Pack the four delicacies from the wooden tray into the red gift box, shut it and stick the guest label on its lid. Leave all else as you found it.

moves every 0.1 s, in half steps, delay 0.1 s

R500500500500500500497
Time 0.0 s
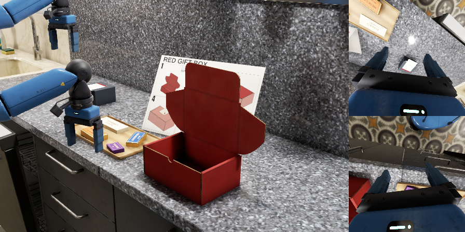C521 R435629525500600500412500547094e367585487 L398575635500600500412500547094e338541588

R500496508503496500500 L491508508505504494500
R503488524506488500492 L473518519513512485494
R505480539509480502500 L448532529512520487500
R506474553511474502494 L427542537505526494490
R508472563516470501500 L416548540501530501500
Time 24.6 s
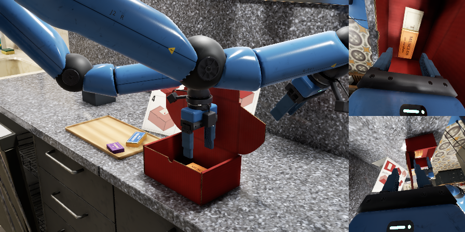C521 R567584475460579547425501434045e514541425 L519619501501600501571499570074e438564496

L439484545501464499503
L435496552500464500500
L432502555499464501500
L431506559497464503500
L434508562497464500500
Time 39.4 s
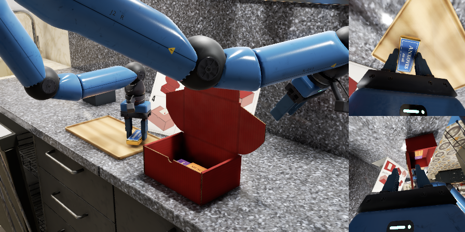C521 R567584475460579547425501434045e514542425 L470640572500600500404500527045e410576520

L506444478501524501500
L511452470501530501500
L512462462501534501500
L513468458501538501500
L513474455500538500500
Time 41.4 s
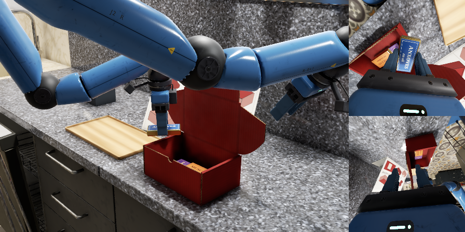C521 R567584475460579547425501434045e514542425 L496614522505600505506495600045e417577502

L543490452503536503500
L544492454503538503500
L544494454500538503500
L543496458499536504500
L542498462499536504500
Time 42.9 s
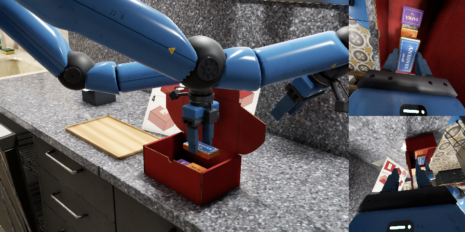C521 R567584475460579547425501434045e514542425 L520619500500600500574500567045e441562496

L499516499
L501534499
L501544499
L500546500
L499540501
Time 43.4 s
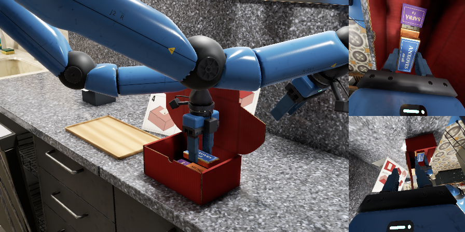C521 R567584475460579547425501434045e514542425 L521627500500600500574500567045e441562496

L499528501
L500522500
L499518499500500500516
L499510499
hold
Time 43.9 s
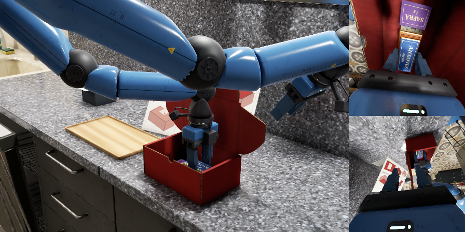C521 R567584475460579547425501434045e514542425 L520634500499600500574501567045e442561496

L500500500
hold
hold
hold
hold
R489508512500498500500 L499476499
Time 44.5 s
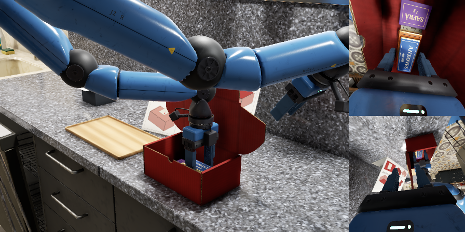C521 R567584475460579547425501434045e514542425 L521635500500600500574500567061e442560496

R480518525 L499448499
R478520528499498501500 L497424503500500497500
R481516521 L491412508498500496496
R489508512500498500500 L476416518492502488500
L461426529487504478494
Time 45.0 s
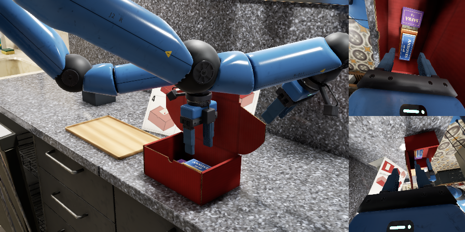C521 R563588481459579546426500433045e511544428 L519617501503600498574499567061e439564497

L450434541484504475500
L448436550480504474497
L449438557477502474500
L453440562477502477497
L456444568477502477500
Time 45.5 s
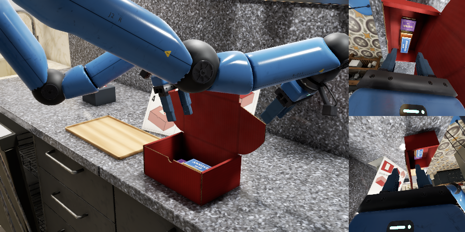C521 R563588481459579546426500433045e511544428 L506598514527594481575492566049e421575504

L459448573479502479500
L461454577479502479500
L464460583479502479496
L468472590479502481500
L473484594478500483500
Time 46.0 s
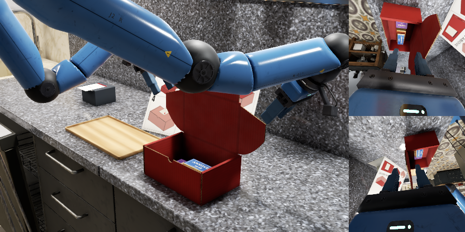C521 R563588481459579546426500433045e511544428 L495585535545581462574489566045e412577515

L478502593475500483500
L487516590472500486500
L495530568471500490500
L504540538473502492500
L512536511484502494500
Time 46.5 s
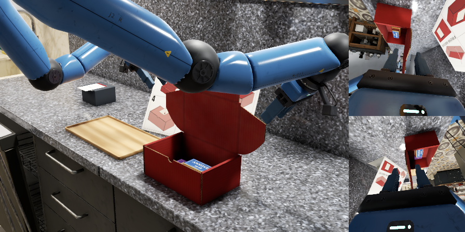C521 R563588481459579546426500433045e511544428 L491589558554562443574497568045e410572530

L516526491494500498500
L512514487
L502506491
R499498499
hold
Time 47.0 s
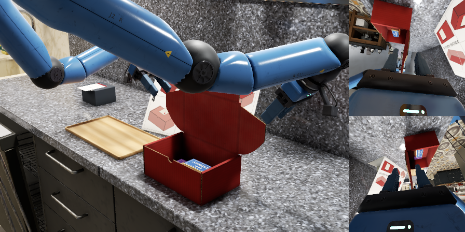C521 R563588481459579546426500433045e511544428 L494594556555557440574499567045e411571531

hold
hold
hold
hold
hold
R489516509 L512510487
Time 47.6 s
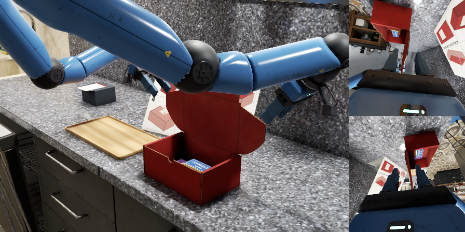C521 R563588481459579546426500433045e511544428 L494594557555558440574499567045e411571531

R479532521500500500488 L524524476500500500488
R476542527 L529532467
R477544525500500500481 L529532467500500500481
R480540522 L527528470
R484530515 L520522475
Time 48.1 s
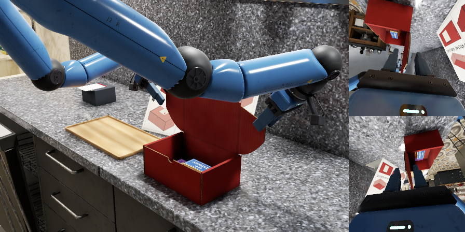C521 R558597486458579546426500433028e508548430 L500601550555558440574500567045e413572528

R491514508 L510510485
hold
R499500501
R499500501500500500474 L500500500500500500474
hold
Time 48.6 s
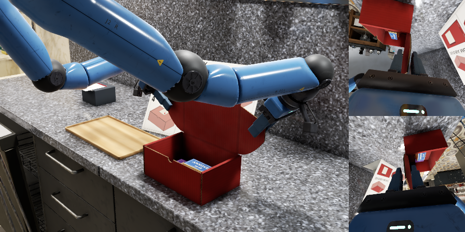C521 R556601488459579546426500433026e506549431 L503604547555558440574499567026e413572526

hold
hold
hold
hold
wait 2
R496498496500510500500 L496500496500492500500
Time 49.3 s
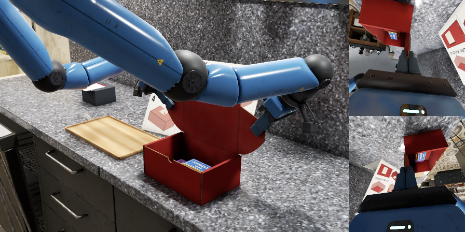C521 R556601489459579546426500433006e506549431 L503604547555558440574499567007e413572526

R493498493500520500500 L493500493500482500500
R490498491500528500500 L490500491500474500500
R487498491500532500500 L488500487500466500500
R485498490500536500500 L488500484500464500500
R484498491500538500500 L489500485500464500500
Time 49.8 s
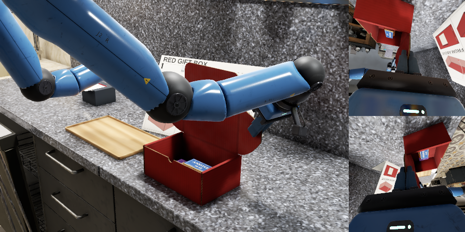C521 R554601487468579553414501448006e498560427 L501604545566558452559499580007e405578518

R484498494499538501500 L492500485500464500500
R484498494499538501500 L493500483500462500500
R484498497500538500500 L493500483500462500500
R483500498500538500500 L493500483500464500500
R483498498500536503500 L496500483500464500500
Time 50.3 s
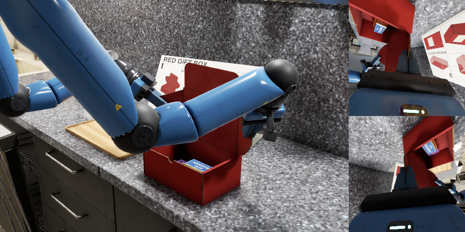C521 R549601485489578561402501482006e483572421 L499604541579558478527500596007e392584504

R483498498500536503500 L498500482500464500500
R482500500500538500500 L498502482501464499500
R482500500501538499500 L500502482501464499500
R482500502503536500500 L500502482501464499500
R483500504501536501500 L500502482501464499500
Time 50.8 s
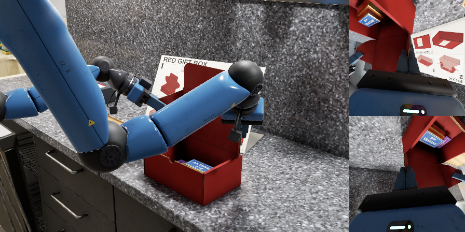C521 R544601485512578561402501518006e468579417 L499604537582557507491499600007e382585495

R482500505503536500500 L503502481501464499500
R483500504503536500500 L505504483501466499500
R483500507503536500500 L506504481501466496500
R483500507504536498500 L506504481501464496500
R482504505507536495500 L505506480504466493500
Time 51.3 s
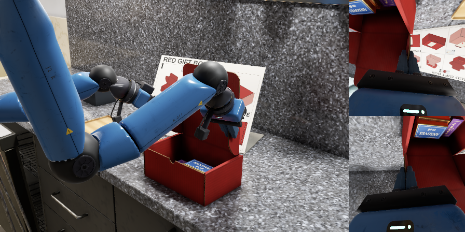C521 R540601487534576555414501551006e456583414 L499604532575555537457499590007e378585493

R482506502512534492500 L502510480508468488500
R477510498516528488500 L499514480512472484500
R478512494520522483500 L495518482514478478500
R480518490523512480500 L491522484517488475500
R481520488523506477500 L489524485520494475500
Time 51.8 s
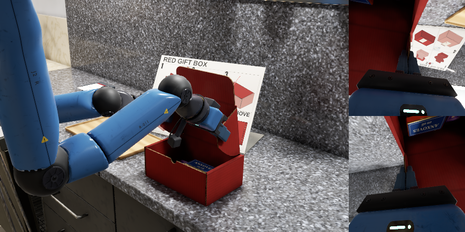C521 R535604487557564551433500574006e442585406 L499606527568539562433500574007e379585494

R484522488521500476500 L488526489521498476500
R488520489519496479500 L488524492520502480500
R491516492513498485500 L491520495513504488500
R494512495506498490518 L496516496508502491500
R497506497502498494500
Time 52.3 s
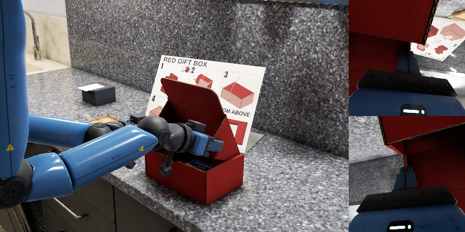C521 R531609484569540561434499575006e430584396 L497611524573511567432500574007e377585494

hold
hold
hold
hold
hold
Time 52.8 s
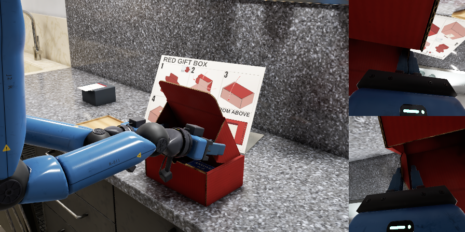C521 R531610483569537562433499575024e429584395 L497612524573508567432500574007e377585494

hold
R489490482500498500500
R477480463499494499500
R476476457491488495500 L497506503
R482474463485484490503
R493476478478482486500
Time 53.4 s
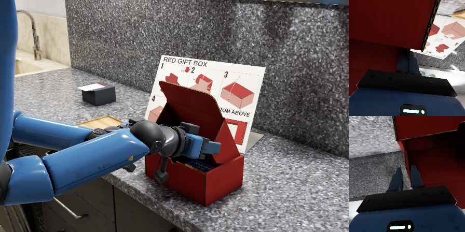C521 R527606476566538565429505570024e423583392 L497612524574507567433500574007e377585494

R502482491475480483500
R508486497473482482500
R508486497473482482505
R507486495473482482500
R507486495473482482500
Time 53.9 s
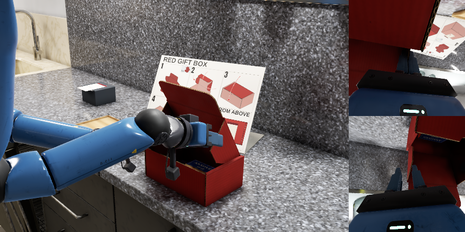C521 R527601473561544566420532552029e423583394 L497612524574507567433500574007e377585494

R507486495473482482500
R507484495475482483503
R507486495474482485500
R507486495472482483500
R507486495473480482500
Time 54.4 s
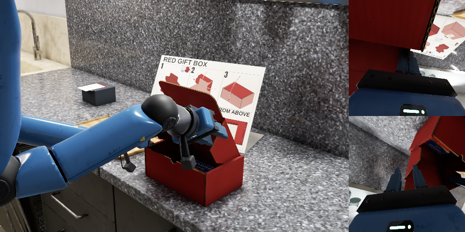C521 R529597472557551565421556526032e426584397 L497612524574507567433500574007e377585494

R507486495475480483500
R507486495475482483500
R507486495473482482504
R507486495473482482500
R508484494473482482506
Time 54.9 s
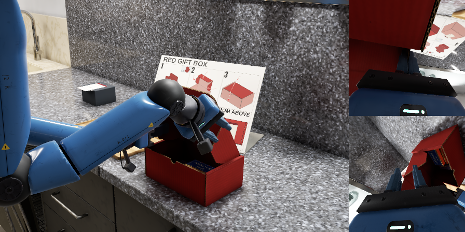C521 R531594470555557562430572496032e431585399 L497612524574507567433500574007e377585494

R508484494475482483500
R508486494475482483500
R508486497472482483500
R513480501472482486507
R525466517473484494500
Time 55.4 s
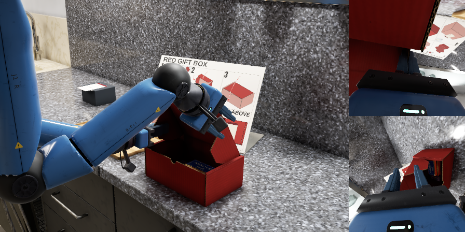C521 R533589469554563556446577465045e436585402 L497612524574507567433500574007e377585494

R538454536471488506507
R547448550473494516500
R542446558476500521503
R511454569480500520500
R476468578485500516500
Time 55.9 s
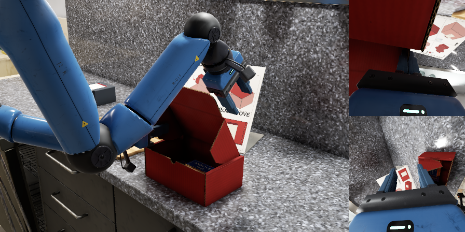C521 R543576481543580542443560444055e464580419 L497612524574507567432500574007e377585494

R448484580491500510500
R432494576495500506500
R433502563496500504500
R440506549
R449512524
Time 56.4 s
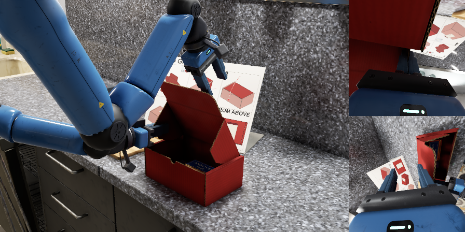C521 R528574500536586535438551440055e467575434 L497612524574507567433500574007e377585494

R456520501
R464528487
R470538479
R478546483499500501500
R488556489
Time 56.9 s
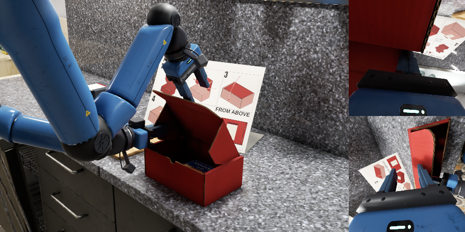C521 R518581499536586536438551440055e459579430 L496612524574507567433500574007e377585494

R497558500
R506558508
R512548513
R515538516 L500502503499500501516
R509526511
